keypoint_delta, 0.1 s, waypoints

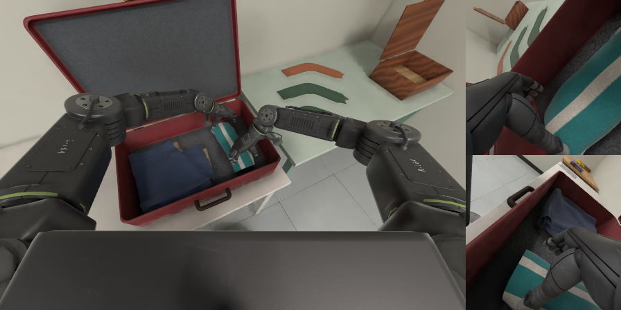R 46 574 314, 4 99 -11, -94 0 -34, 81, tips 13 -12 103, 18 89 104, 3 91 105, -11 89 103, -24 83 89. L -41 574 495, -4 99 11, -91 1 -41, 81, tips 13 12 103, 18 -89 104, 3 -90 105, -10 -88 103, -24 -85 87. Base. Head 0 60. Camera 1415, 0 87 50, 100 0 0

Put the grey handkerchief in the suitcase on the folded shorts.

R503460502501499492495499508t500499500i500502500m500501500r500503499l501503498 L497459496498499500499501497t500501500i500499500m500499500r500496498l501496498 B500499500 E500500
